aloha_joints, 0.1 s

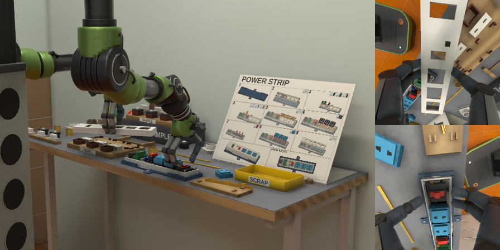R joints -1 -8 91 -19 -46 -150, 464 -242 36, 0 0 -100, -94 35 0, 47, tips 0 -33 129, 12 31 131, -12 31 131. L joints -23 11 81 -24 -59 -141, 565 52 107, -1 0 -100, 99 16 -1, 51, tips 0 33 145, 12 -36 146, -12 -36 146. Torso joints 779. Base. Camera -957 -877 444, 90 40 -18, 40 -92 0
[-0.409, 0.192, 1.407, -0.416, -1.030, -2.457, 0.41, 0.000, 0.033, 0.145, 0.012, -0.036, 0.146, -0.012, -0.036, 0.146, -0.013, -0.146, 1.580, -0.335, -0.802, -2.614, 0.37, 0.000, -0.033, 0.129, 0.012, 0.031, 0.131, -0.012, 0.031, 0.131, 0.779, 0.000, 0.000, 0.000]

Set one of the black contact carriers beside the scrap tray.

[-0.409, 0.192, 1.408, -0.416, -1.031, -2.457, 0.29, 0.000, -0.001, 0.131, 0.012, -0.006, 0.138, -0.012, -0.006, 0.138, -0.009, -0.146, 1.580, -0.327, -0.800, -2.622, 0.38, 0.000, -0.033, 0.130, 0.012, 0.032, 0.131, -0.012, 0.032, 0.131, 0.779, 0.000, 0.000, 0.000]
